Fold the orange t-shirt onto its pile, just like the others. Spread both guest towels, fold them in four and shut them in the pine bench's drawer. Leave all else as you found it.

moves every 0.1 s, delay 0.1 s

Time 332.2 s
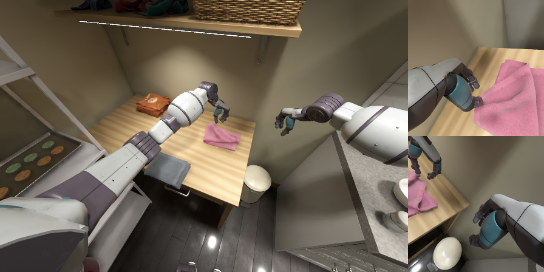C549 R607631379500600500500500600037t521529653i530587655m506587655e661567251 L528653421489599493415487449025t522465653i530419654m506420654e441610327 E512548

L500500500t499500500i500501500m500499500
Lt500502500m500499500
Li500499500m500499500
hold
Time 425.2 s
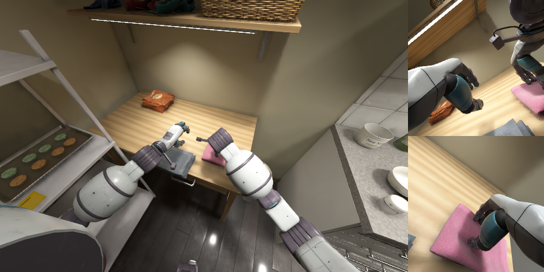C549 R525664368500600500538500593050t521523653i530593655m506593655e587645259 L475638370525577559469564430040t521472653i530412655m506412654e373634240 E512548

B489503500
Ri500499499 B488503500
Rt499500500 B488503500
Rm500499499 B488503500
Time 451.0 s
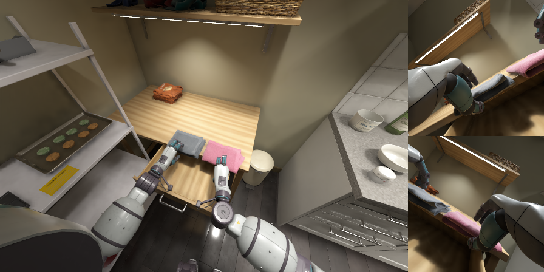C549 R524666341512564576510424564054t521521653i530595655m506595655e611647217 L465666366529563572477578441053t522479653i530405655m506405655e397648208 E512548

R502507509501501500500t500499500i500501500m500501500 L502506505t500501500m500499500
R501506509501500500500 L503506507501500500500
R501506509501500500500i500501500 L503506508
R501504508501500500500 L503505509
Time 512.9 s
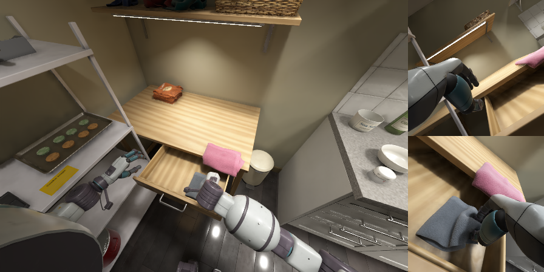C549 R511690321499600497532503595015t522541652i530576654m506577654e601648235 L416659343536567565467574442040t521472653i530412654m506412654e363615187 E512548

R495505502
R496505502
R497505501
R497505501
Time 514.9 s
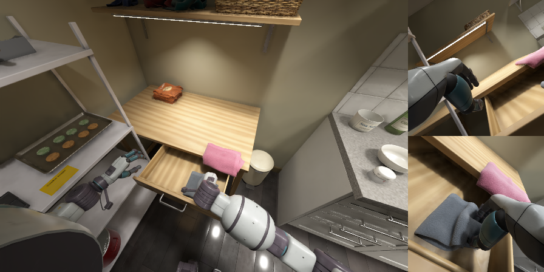C549 R508693322499600497532503595046t522525653i530591654m507591654e598649236 L416659343536567565467574442040t521472653i530412654m506412654e363615187 E512548

Rt500493500i500507500m499506500
Rt500494500i500507500m499505500
Rt500493500i499508500m500506500
Rt500495500i500507500m500506500
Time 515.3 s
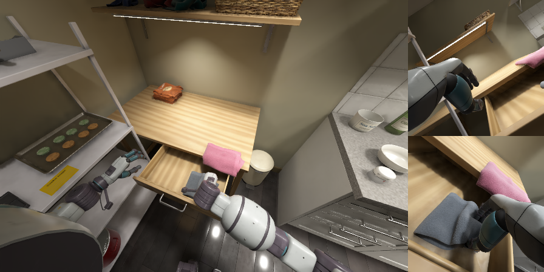C549 R509693322499600497532503595058t522519653i530597654m506597654e599649236 L416659343536567565467574442040t521472653i530412654m506412654e363615187 E512548

Rt500498500i500507500m500506500
Ri500507500m500506500
Rt500499500i500507500m500505500
Rt500498500i500506500m500505500
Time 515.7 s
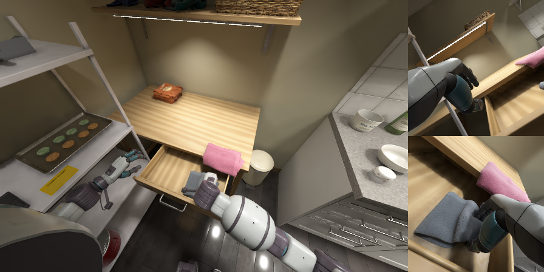C549 R509693322499600497532503595069t522514653i529603654m506604654e599649236 L416659343536567565467574442040t521472653i530412654m506412654e363615187 E512548

R500502501t500497500i500506500m500505500
Rt500497500
Rt500496500i500506500m500504500
R500501500
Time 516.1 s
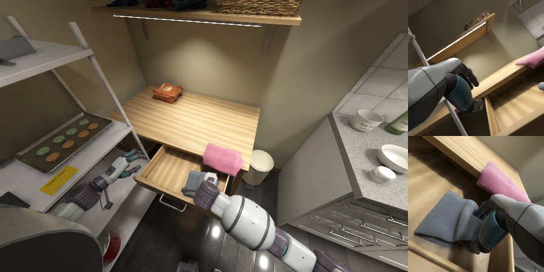C549 R509693322499600497532503595077t522511653i529609654m505609654e599649236 L416659343536567565467574442040t521472653i530412654m506412654e363615187 E512548

Ri501504500m501502500
Rt500497500i501504500m501502500
Rt500496500i501505500m501502500
Rt500497500
Ri500503500m500501501
Ri500502500m500500501
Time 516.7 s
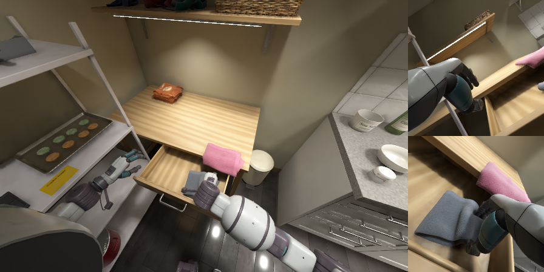C549 R509693322499600497532503595087t521506653i530613655m506613654e599649236 L416659343536567565467574442040t521472653i530412654m506412654e363615187 E512548

Ri500501500m500499501
Rm499498500
Ri500499500
R500500500m499498500
R500494500m500497500
R501489499i500499500
R501485499
R502484498i500499500e503497505
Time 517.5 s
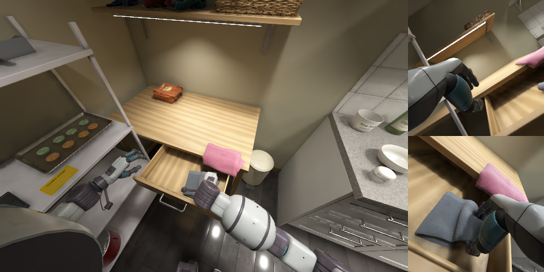C549 R509692322499600497532503595085t521506653i530612655m506611654e599649236 L416659343536567565467574442040t521472653i530412654m506412654e363615187 E512548

R503482498i500499500
R505482497501500499500i500499500m500501500
R507482496
R510481495
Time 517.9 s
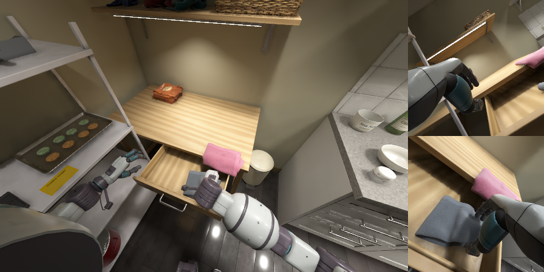C549 R510685321499600497532503595084t521506653i530611655m506610654e600648237 L416659343536567565467574442040t521472653i530412654m506412654e363615187 E512548

R513480494501500500500
R515479493e516493498
R517479491501500499500e517492498
R516481492501500499500
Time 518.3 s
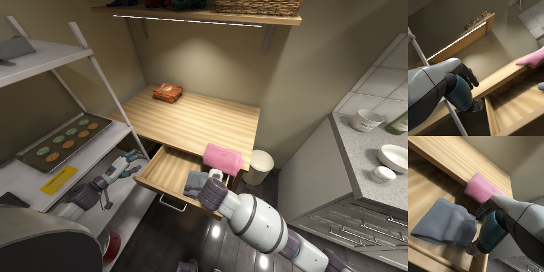C549 R515676318499600499532501595084t521506653i530611655m506610654e605646236 L416659343536567565467574442040t521472653i530412654m506412654e363615187 E512548

hold
R503497499
hold
hold
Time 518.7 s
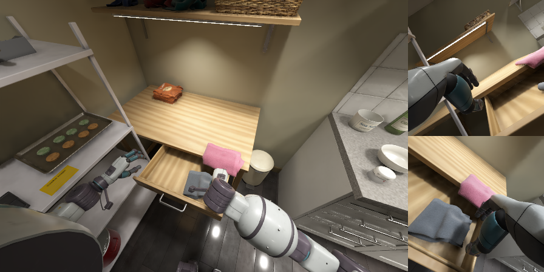C549 R519671316500600500532500595084t521506653i530611655m506610654e608645235 L416659343536567565467574442040t521472653i530412654m506412654e362615187 E512548

R498504502500499500500t500501500i500499500m500499500 L517500500499501501500
R497507504i500498500m500498500 L535501499497501502500t500499500i500501500
R496509505501498500500t500504500i500498500m500499500 L544502499496500502500t501492499i500505499m500502499
R496509506501498500500t500502500m500499500 L543503498496500502500t500498500i500502500m500502500
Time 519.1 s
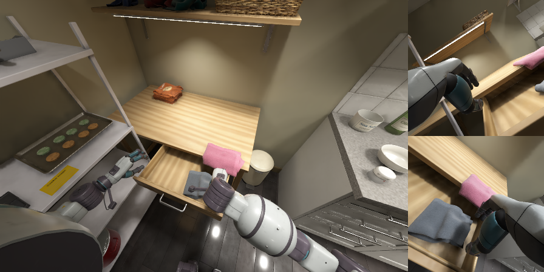C549 R518672317500600500531500595083t522506653i530610655m506610654e608645235 L421659343537568564466574442040t521472653i530412654m506412654e361614189 E512548

R496509505501498500500t500503500i500498500m500499500 L541504498497501502500m500500501
R496509504500498500500t500501500m500498500 L539504498497501502500t500495499i500503500m500502500
R497509504500498500500t500503500i500498500m500499500 L537506498496501502500t500499500i500501500m500502500
R497509504501498500500t500501500m500499500 L537507498496501502500t500498501i500503500m500505500
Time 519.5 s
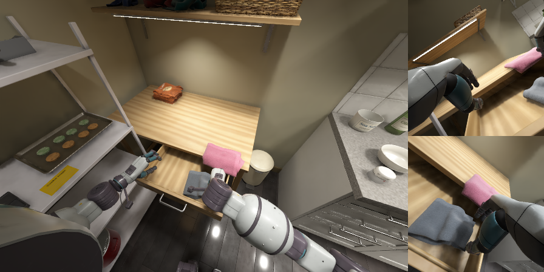C549 R517676319500600501528499596078t522509653i530608654m506608654e607645236 L439661342534572560464569437034t522469653i530415654m506413654e359615196 E512548

R498510504501498500500i500499500m500498500 L535508498496501502500t500499500m500501500
R498511503501498500500i500498500e503498501 L534509498497501502500t501491498i500506499m500503499
R498510503501498500500t500503500m500499500 L532509498497501502500t500499500i500501500m500502500
R498509503501498500500t500501500i500499500m500499500 L531511497496501502500m499500500e498505527
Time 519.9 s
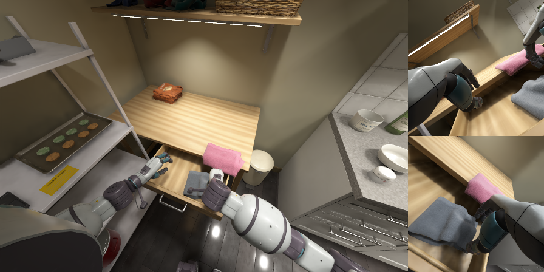C549 R516680321501600502525498597076t522510653i530606654m506606654e608645236 L454664341532576556461565434026t522464652i530419654m506416654e357616206 E512548

R499510502 L529511497496501502500t500495499i500504499m500502499e498504527
R499510502 L527511498496501502500t499501501i500501501m500502501e501506526
R499510502 L526511498497501502500t500501500i500499500m500500501e504508523
R500512501 L526512497496501502500t500496500i500502500m500501500
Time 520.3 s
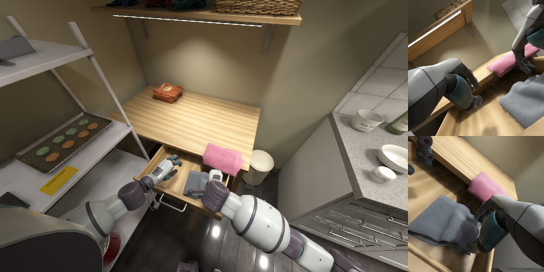C549 R515683322501600503524497597073t522512653i530605654m506606655e608645236 L465669340531580552459561432021t522462652i530421654m506418653e358619216 E512548

R500511501 L524512497496501502500t500501500i500501500m500502500
R499511501 L523512498496501502500t500498501i500503501m500505500
R499511501 L522516497497500502500t500498500i500501500m500502500
R500512501 L522518496497500502500t501490498i500506498m500503499
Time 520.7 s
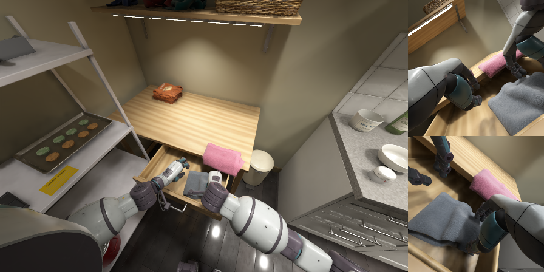C549 R515688322501600503524497597073t522512653i530605654m506606655e607645235 L476674339528583547456555429020t522462653i530422655m506421654e360623224 E512548

R500512501 L521521496497500501500t500499500i500502500m500502500
R500511500 L519522497497501501500t499500500i500501500m500501500
R500507500 L515523497497500501500t500497499i500503499m500502499
Rt499499500 L510520499497500502500t499502500i500499500m500499500
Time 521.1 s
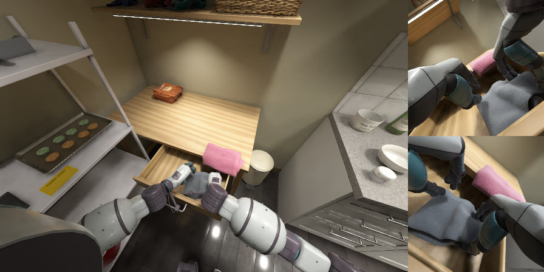C549 R515693323501600503524497597073t522511653i530605654m506606654e606646233 L484683337527586544455551427013t522458652i530425654m506424654e366629227 E512548

L505517499t500497500i500502500m500501500e506505504
L502513500t500494499i500504500m500502500e504503502
L500512500t501490497i500506498m500504499
L500510500t500503501i500498501m500499501
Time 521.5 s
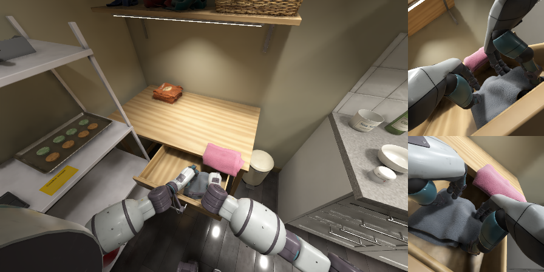C549 R515693323501600503524497597074t521511653i530605654m506605654e606646233 L487690337525587542454549426008t522455652i530428654m506425654e370633228 E512548

R500501500 L500505500t499508502i500495501m500499501
L500502500i500495502m500498501
Lt499507502
hold
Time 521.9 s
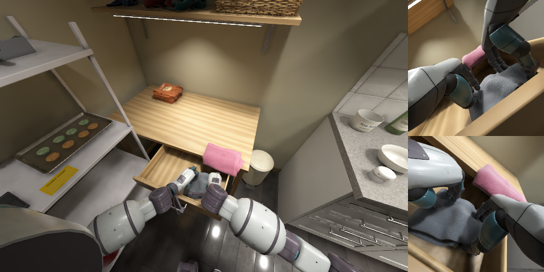C549 R515694323501600503524497597074t521511653i530605654m506605654e606646233 L487692337525587542454549426011t521456652i530425655m506425654e371634227 E512548

Lt500506502
Ri500501500 Lt500506501
Lt500506501
Lt500506501
R500502500 L500502500
R500502500499500500500 L499503500t500506501
R500503500m500499500 L499504500
Rt500498500i500502500m500501500
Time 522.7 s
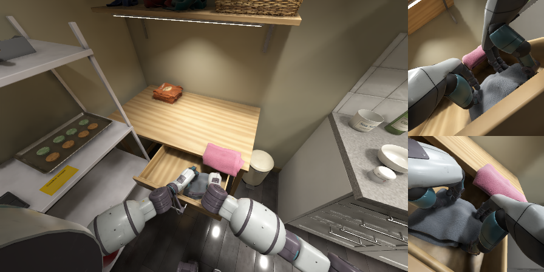C549 R515694323501600502524498597074t521511653i530605654m506605654e606646233 L487692337525587542454549426012t522458653i530425655m506425655e371634227 E512548

R500503500t500497500i500503500m500502500 L499503501t499507502
R500502499m500501500 L497503501t499508502
R500502498t500495500i500505500m500504500e503498501 L495503502
R500502498t500497500i500503500m500502500 L494503502t498509502
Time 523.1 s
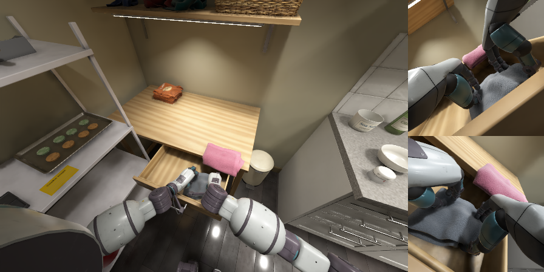C549 R515694323501600502524498597076t521510653i530606654m506606654e606646233 L487693337525587542454549426012t522457653i530425655m506425655e371634227 E512548

R499502498t500494500i500506500m500505500 L494503502
R499503498t500496500i500504500m500503500 L494503501t497510502
R499502498t500493500i500506500m500506500 L494503502
R500502498t500496500 L494503502t496510502
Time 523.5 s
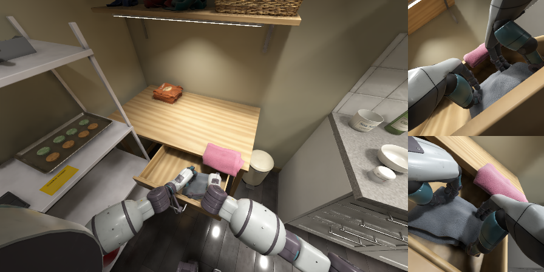C549 R514694322501600502524497597086t521505653i530611655m506610654e607646234 L485693338525587541454549426012t523457653i530425655m506425655e370633227 E512548

R500502498t500494500i500506500m500506500 L494503502t496510502
R500502498t500499500i500506500m500505501 L494503502t496510502
R500501498i500506500m500506501 L494503502t495511502
R500501498t500499500i500506499m500506500 L493504502
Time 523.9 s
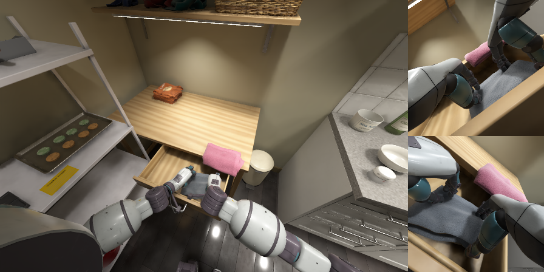C549 R514694321501600503524497597098t521499653i530617655m506617655e607646233 L483693338525587542454549426013t523458653i530425655m506425655e369632227 E512548

R500502498t500499500 L493504502
R500502498t500497500i500504500m500504500 L493504502t494510501
R500501498m500502500 L493504502
R500501498i499501500 L493504502t493511501
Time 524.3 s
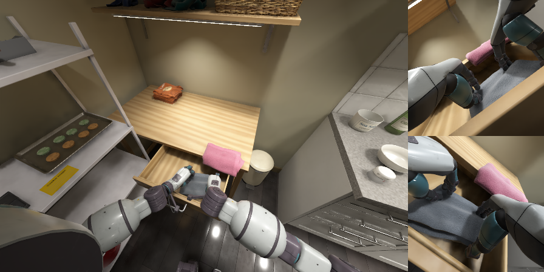C549 R514694320501600503523497597104t521498653i530622654m506622654e607646232 L481693339526587542454549426013t524458653i530425655m506425655e368631227 E512548

Ri499499500m499499500
Ri499498500m499498500 Lt493511502
Ri499497500m499497500 Lt493511502
R500501501499500501500i499496500m500497500
Ri499496501m500497500 Lt493511501
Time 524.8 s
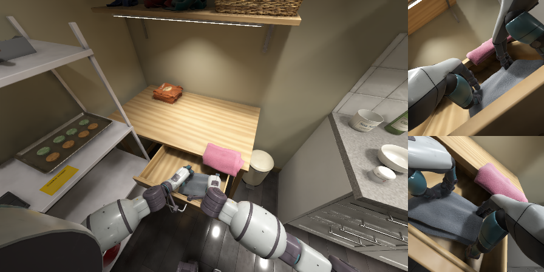C549 R514694320501600503523497597105t521496653i530623654m506622654e607646232 L480693339526587542454549426014t522459653i530425655m506425655e367630227 E512548

hold
R500499500m500499500
R500494500500501499500t500501500i500497500m500499500
R500489500501502499500i500498500m500498500 L499503501
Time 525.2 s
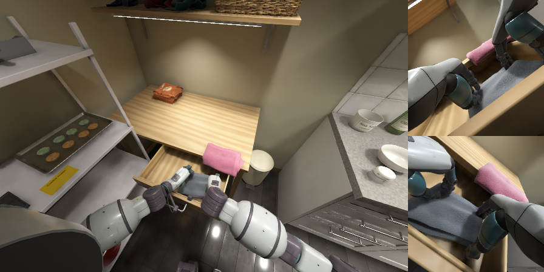C549 R514694320500600502523498597103t521496653i530620655m506620654e607646232 L480693339525587541454549426014t520459653i530425655m506425655e367630227 E512548

R499487501501503500500t500503500i501500500m500499500 Lt496511502
R500488501500503500500t500508501i500498501m500497500 L500503500
R500491502t500503500i500497500m500497500 Lt498510502
R500493502t500504500m500498500
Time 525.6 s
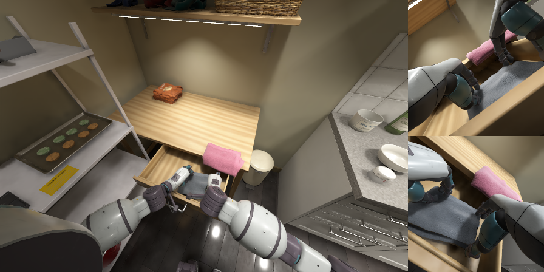C549 R514690320500600503526497597099t521499653i530619655m506618654e606647232 L480692339525587542454549426015t519461653i530425655m506425655e367630227 E512548

R499494503t501512500i500492500m500496500 Lt500509501
R499494504t500501500i500501500
R499495505t500501500i500499500m500495500e500498507 Lt501508501
R499496505t500500499i500498499m500495500
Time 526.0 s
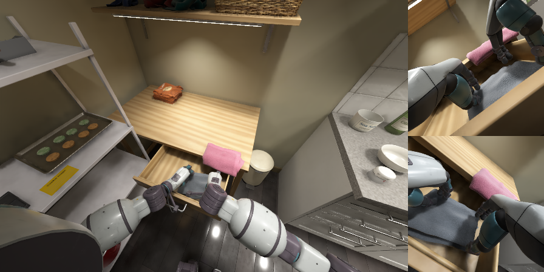C549 R514687320501600503527497596084t522508654i530612655m506614654e605647233 L480692339525587542454549426015t519461653i530425655m506425655e367630227 E512548

R499497506i500495499m500495500 Lt501508502
R499497506t500503500i500493500m500495500 Lt501508502
R499496506t500504500i500495500m500495500 Lt502508502
R499497506t500505500i500494500m500495500 Lt502507502
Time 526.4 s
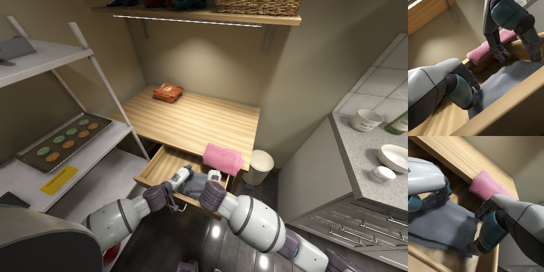C549 R513685323501600503527497596079t522509653i530609654m506608654e605646236 L480693339525587542454549426015t519460653i530425655m506425655e367630227 E512548

R499498506i500495500m500495500
R499499505t500505500i500495500m500495500 Lt503507502
R499499504t500504500i500495500m500495500 Lt503507501
R499500504t500504500i500495500m500495500
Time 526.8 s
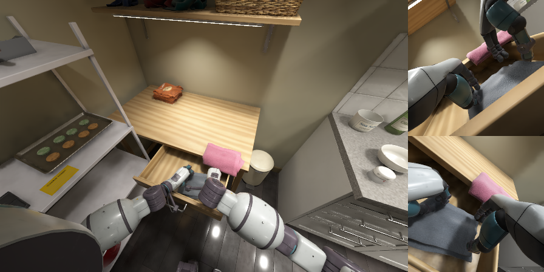C549 R513684325501600503527497596067t522514653i530602655m506601654e604646238 L480693339525587542454549426015t520460654i530425655m506425655e367630227 E512548

R500503504t500504500i500496500 Lt503507501
R500507503t500504500m500499500
R500509502t500510499i500494499m500497499
R500509500t500501500i500499500m500499500
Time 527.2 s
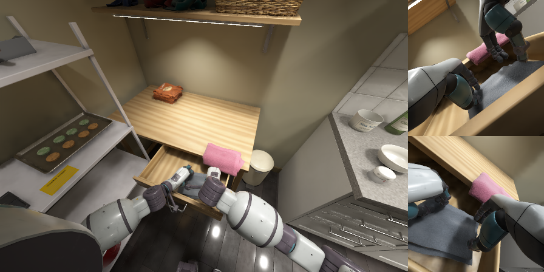C549 R513685326501600503527497596057t522519653i530597655m506597654e604646238 L480693339525587542454548426015t520460653i530425655m506425655e367630227 E512548

R500509500501500500500i500501500 Lt503506502
R500511500e501500499 Lt504506502
R500512500m500501500
R500512501
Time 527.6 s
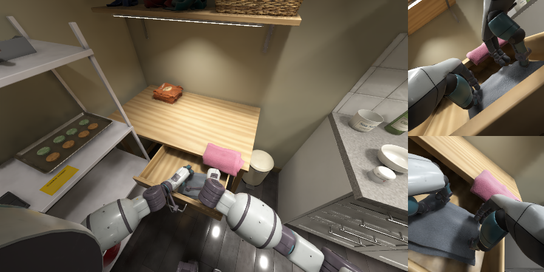C549 R513689327501600504527496596055t522521653i530596654m506596654e603647237 L480693339525587542454548426014t521460653i530425655m506425655e367630227 E512548

R500512500
R500512500
R500508500 Lt503506501
hold
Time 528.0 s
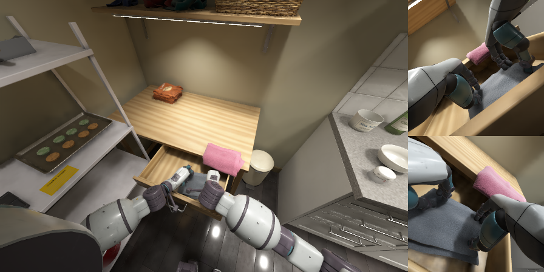C549 R513693326501600504527496596055t522520653i530596654m506596654e603647236 L480692339525587542454548426014t521460654i530425655m506425655e367630227 E512548

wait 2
Rt500498501
R500503499t500496501i500503501m500502501
hold
R500503498t500493500i501505500m500504500
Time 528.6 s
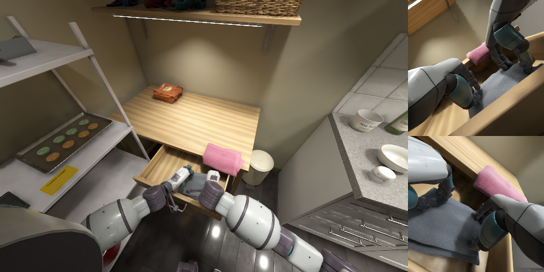C549 R513694327501600504527496596056t521520653i530597655m506597655e603647236 L480693339525587542454548426014t522459653i530425655m506425655e367630227 E512548

R500503498t500494500i501502500m500502500
R499503497t500491500i500505500m500505500 L500503500t503506501
R499503497t500493500i500503500m500503500
R499503497t500489500i500506500m500506500
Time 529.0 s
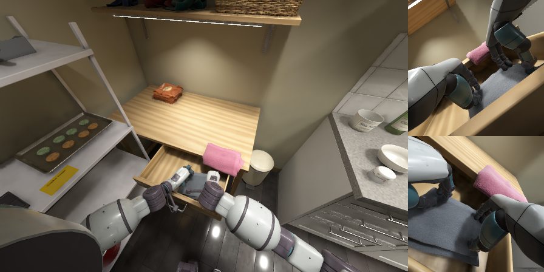C549 R513694326501600504527496596062t521518653i530600655m506601655e603647235 L480693339525587542454548426014t522459653i530425655m506425655e367630227 E512548

R500503497t501488500i500506500m500505500
R502503497m500505500 L503503500t502506502
R505503496t501490500 L506503500
R506503497m500501500 L507503500
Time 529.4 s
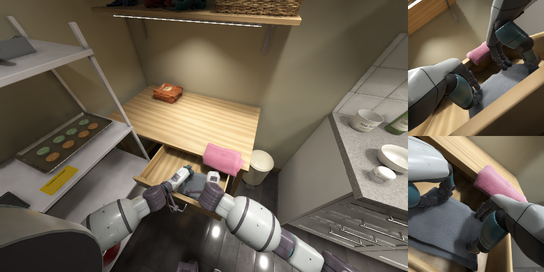C549 R513694325501600504527496596073t522512653i530605655m506606654e603647235 L480693339525587542454548426014t522460653i530425655m506425655e367630227 E512548

R507503497t499502500i500500499m500499500 L508503499t502505501
R507503497t498511500i500496500m500496500e508497498 L508503499t501505501
R508503497t498519499i500491500m500494500 L508503499
R508503498t499520498i500489500m500494499 L508503500
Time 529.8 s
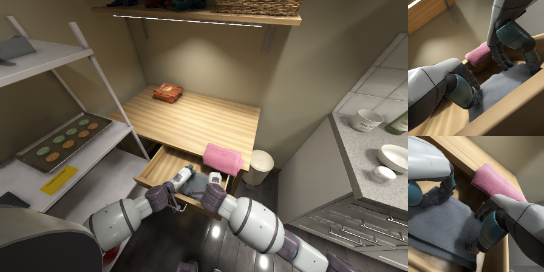C549 R515694324501600503527497596070t524514653i530604655m506604655e605647234 L483692339525588542454548426015t521460653i530425655m506425655e368631228 E512548

R507503498t499514498m500495499 L508503500
R507503498t499507499i500495499m500495499 L508503500
R507502499t499501500m500495500 L507503500
R508502499t498499501i500499500 L507503500t502504501
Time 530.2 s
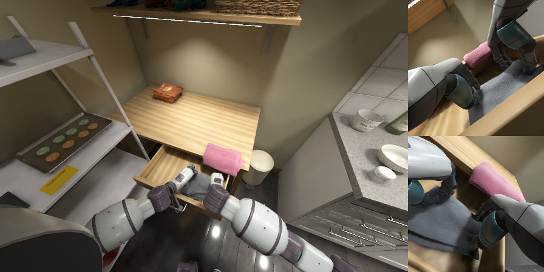C549 R518694323501600504527496596046t523529652i530594654m506597653e608646232 L485692339525588542454548426015t521460653i530425655m506425655e370633228 E512548

R507502498t498498501 L507504500
R505503498t498498501m500499501
L503503499
Rm500499500
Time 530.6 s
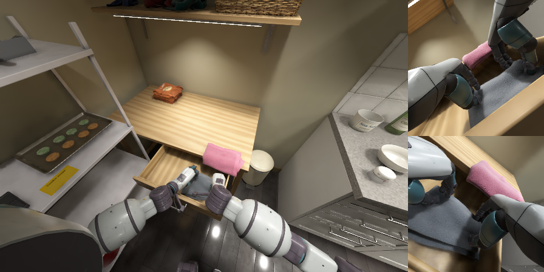C549 R519694323500600504527496596046t523528653i530595654m506595654e610645231 L487692339525587542454548426014t521460653i530425655m506425655e371634229 E512548

Ri500499500m500499500
Rt498498500
R501502500t498497500
R501501500
R501501499t498496500i500501500 L501503500t503504501
Rt499492501i500505500m500505500
Rt499486501i500509500m500509500
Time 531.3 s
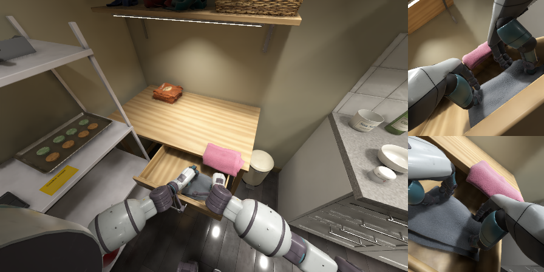C549 R520694323501600504527496596047t523527653i530594654m506594654e610645231 L487692338525587542454548426014t521460653i530425655m506425655e372634228 E512548

Rt499485500i500509500m500510500
Rt499486500i500507500
Rt499489500i500505500
Rt499492500
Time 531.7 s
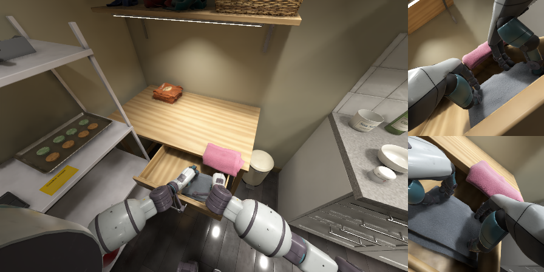C549 R520694322501600504527496596069t522514653i530604654m506604654e610645231 L487692339525587542454548426014t522459653i530425655m506425655e372634228 E512548

Rt499494500i499502500
Rt500494499i499502500m500502500
R500502499t500494500 Lt502504501
Rt500493500i500503501m500503500
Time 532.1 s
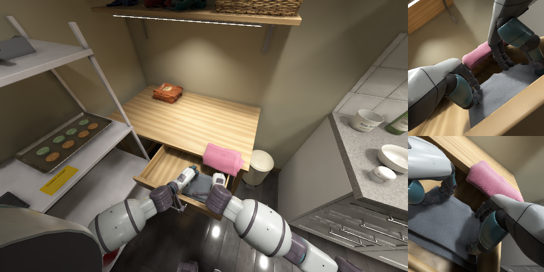C549 R520694323501600504527496596076t521509653i529607654m506605654e610645231 L487692339525587542454548426014t522459653i530425655m506425655e372634228 E512548

R499502499
Rt499494500i500502500m500503500 Lt501503501
Ri500500499
Rt499494499i500501499m500503500
R499502498 Lt501504501
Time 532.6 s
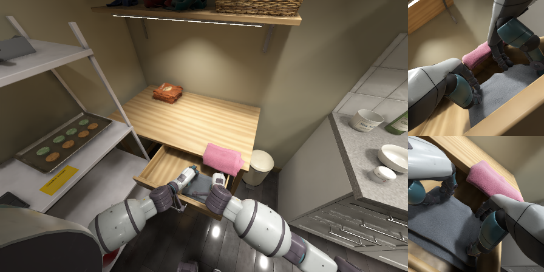C549 R519694322501600504527496596084t521505653i529610655m506609654e609645231 L487692338525587542454548426014t522459653i530425655m506425655e372634228 E512548

Rt500493499i500503500m500503500
hold
Rt500495500
hold
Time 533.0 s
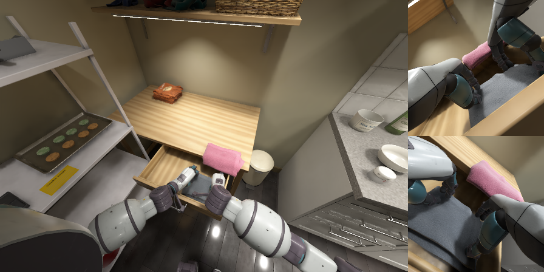C549 R519694322501600503527496596091t521501653i529612654m506612654e609645231 L487692338525587542454548426014t522459653i530425655m506425655e372634228 E512548

Rt499498500
hold
Rt499500500
hold
Rt499501500 Lt500505501
hold
Rt499501500
R500500500t500503500i500498500m500499500 L500502500t500506501i500499500m500499500
R500495499t500504500i500497500 L500496499e498498500
R500489498502499499500t500508501i500494501m500497500 L499490498501499499500t500507501i500498500m500499500e496496499
R499485498503499499500t500513501i500491501m500495500 L499486497t500507501m500499500e495495498
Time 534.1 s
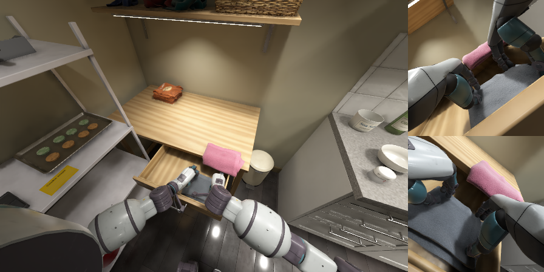C549 R519693322501600503527497596088t522503653i529611654m506612654e609645231 L487692338525587542454548426015t522460653i530424655m506424655e371634228 E512548

R499484498503499499500t500514500i500491500m500494500 L499485497m500499500
R499485498503499499500m500495500 L500485498t500501500i500498500m500498500
R500486499503499499500t500495499i500504499m500499500e504497502 L499487499501499499500t500498499
R500488499506498499500m500501500e506497500 L500488499502499498500t500498499i500497500m500497500
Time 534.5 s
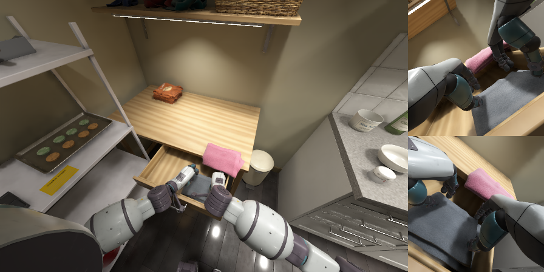C549 R519687321502600507526492596065t522517653i529601655m506606654e610645231 L487686338525587543455550426023t521466654i530423655m506423655e369632229 E512548

R501488499509498498500t500495500i500502500m500499500e508497496 L501489499504499498500i500499500m500499500
R501490497511498498500t500498500i500501500m500500501e508498491 L501490499505499498500t500502500i500497500m500497500
R501489498512498498500t500501500i500499500m500499500e508497491 L502489498505499498500t500501500i500498500m500498500
R502490498512498498500 L503490499505499497500t500504500i500496500m500496500
